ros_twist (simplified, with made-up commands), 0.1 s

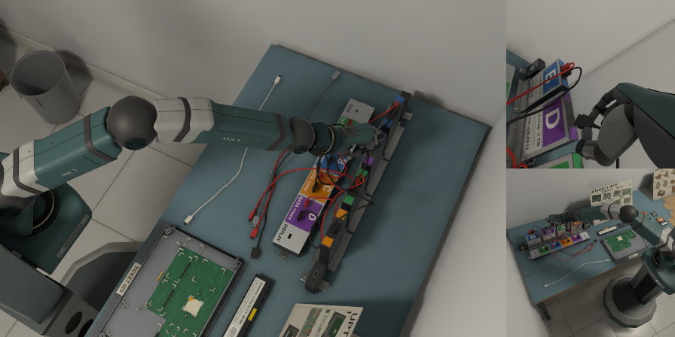R 574 -602 185, 9 -37 -93, 77 -57 30, 9, tips 17 30 107, 18 63 108, 6 45 63. Base. Camera -86 -764 1431, 36 28 -89, 49 -87 -7

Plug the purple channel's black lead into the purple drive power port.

twist: {linear: {x: 0.019, y: -0.005, z: 0.005}, angular: {x: -0.36, y: 0.41, z: 0.41}}
gripper: {position: 0.000}
thumb: {thumb_x: 0.000, thumb_y: 0.000, thumb_z: 0.000}
index: {index_x: 0.000, index_y: 0.000, index_z: 0.000}
middle: {middle_x: 0.000, middle_y: 0.000, middle_z: 0.000}
cmd_vel: {linear: {x: 0.000, y: 0.000}, angular: {z: 0.00}}
